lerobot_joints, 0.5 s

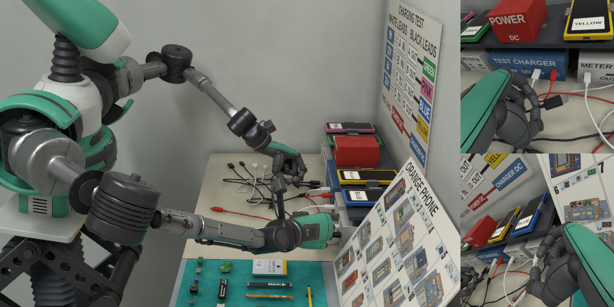R joints 95 46 -116 91 -121 -16 -73, 588 -30 115, -4 96 -29, 100 3 -3, 6, tips 17 31 106, 18 62 108, 6 43 74, -10 40 66, -21 39 60. L joints 103 63 -113 116 -141 58 -65, 552 227 70, 21 -31 -93, -82 -57 0, 0, tips 16 -43 106, 19 -57 108, 6 -45 63, -10 -43 56, -22 -41 51. Torso joints 229. Base. Camera 503 -1185 714, -8 93 -36, 100 8 -2
{"right_j1.pos": 94.7, "right_j2.pos": 45.6, "right_j3.pos": -116.3, "right_j4.pos": 90.7, "right_j5.pos": -121.2, "right_j6.pos": -16.0, "right_j7.pos": -73.5, "right_grip.pos": 7, "right_thumb_x.pos": 17.5, "right_thumb_y.pos": 31.4, "right_thumb_z.pos": 106.4, "right_index_x.pos": 18.4, "right_index_y.pos": 62.3, "right_index_z.pos": 107.6, "right_middle_x.pos": 6.3, "right_middle_y.pos": 43.3, "right_middle_z.pos": 74.3, "right_ring_x.pos": -9.6, "right_ring_y.pos": 40.1, "right_ring_z.pos": 66.4, "right_little_x.pos": -20.8, "right_little_y.pos": 39.1, "right_little_z.pos": 59.7, "left_j1.pos": 103.0, "left_j2.pos": 63.4, "left_j3.pos": -112.9, "left_j4.pos": 116.0, "left_j5.pos": -140.6, "left_j6.pos": 58.0, "left_j7.pos": -65.3, "left_grip.pos": 0, "left_thumb_x.pos": 15.6, "left_thumb_y.pos": -43.2, "left_thumb_z.pos": 106.2, "left_index_x.pos": 19.2, "left_index_y.pos": -56.5, "left_index_z.pos": 108.1, "left_middle_x.pos": 6.1, "left_middle_y.pos": -44.9, "left_middle_z.pos": 62.7, "left_ring_x.pos": -10.2, "left_ring_y.pos": -43.2, "left_ring_z.pos": 55.8, "left_little_x.pos": -22.2, "left_little_y.pos": -41.4, "left_little_z.pos": 51.3, "t1.pos": 229.0, "forward.pos": 0.0, "left.pos": 0.0, "turn_left.pos": 0.0}

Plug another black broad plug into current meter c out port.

{"right_j1.pos": 94.7, "right_j2.pos": 45.7, "right_j3.pos": -116.4, "right_j4.pos": 90.7, "right_j5.pos": -121.2, "right_j6.pos": -16.0, "right_j7.pos": -73.4, "right_grip.pos": 7, "right_thumb_x.pos": 17.5, "right_thumb_y.pos": 31.4, "right_thumb_z.pos": 106.4, "right_index_x.pos": 18.3, "right_index_y.pos": 62.4, "right_index_z.pos": 107.7, "right_middle_x.pos": 6.2, "right_middle_y.pos": 43.4, "right_middle_z.pos": 74.9, "right_ring_x.pos": -9.7, "right_ring_y.pos": 39.5, "right_ring_z.pos": 66.0, "right_little_x.pos": -20.6, "right_little_y.pos": 39.1, "right_little_z.pos": 59.7, "left_j1.pos": 96.8, "left_j2.pos": 32.4, "left_j3.pos": -105.7, "left_j4.pos": 99.8, "left_j5.pos": -131.0, "left_j6.pos": 95.8, "left_j7.pos": -25.2, "left_grip.pos": 0, "left_thumb_x.pos": 21.6, "left_thumb_y.pos": -62.7, "left_thumb_z.pos": 92.1, "left_index_x.pos": 23.3, "left_index_y.pos": -37.4, "left_index_z.pos": 94.7, "left_middle_x.pos": 6.1, "left_middle_y.pos": -44.9, "left_middle_z.pos": 62.7, "left_ring_x.pos": -10.5, "left_ring_y.pos": -43.0, "left_ring_z.pos": 56.2, "left_little_x.pos": -21.6, "left_little_y.pos": -41.5, "left_little_z.pos": 52.0, "t1.pos": 228.9, "forward.pos": 0.0, "left.pos": 0.0, "turn_left.pos": 0.0}
